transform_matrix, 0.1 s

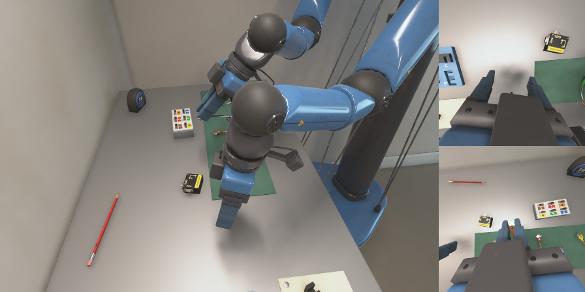R 638 164 141, 62 -12 -78, -12 -99 7, 13. L 653 388 70, 19 -9 -98, -43 -90 0, 72. Camera 751 702 491, -20 -74 -64, -96 29 -3
right matrix: 0.778 -0.116 0.617 0.638 -0.050 -0.991 -0.124 0.164 0.626 0.066 -0.777 0.141; gripper: 0.013
left matrix: 0.884 -0.429 0.185 0.653 -0.420 -0.903 -0.088 0.388 0.205 0.000 -0.979 0.070; gripper: 0.072

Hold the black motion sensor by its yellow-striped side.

right matrix: 0.782 0.032 0.622 0.642 0.088 -0.994 -0.058 0.161 0.617 0.100 -0.781 0.149; gripper: 0.000
left matrix: 0.884 -0.429 0.185 0.654 -0.420 -0.903 -0.087 0.388 0.205 -0.001 -0.979 0.070
